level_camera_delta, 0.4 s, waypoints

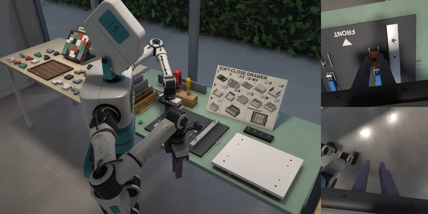R 35 813 758, 0 100 0, 26 0 -96, 25. L 21 982 1309, 0 100 -1, -77 0 63, 21. Base. Camera 1027, -2 56 83, 100 4 0

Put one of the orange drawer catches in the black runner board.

R499500499 L501504500501499500479 B500500500
